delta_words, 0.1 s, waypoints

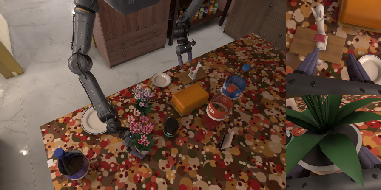R 0 917 307, 80 40 -45, -49 0 -87, 94. L 282 813 861, 25 86 -44, -87 0 -49, 66. Base. Camera 942, -1 81 59, 100 1 0

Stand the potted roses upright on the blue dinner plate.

R right 0 cw 1 close 40 L up 1 tipaway 0 B500500500
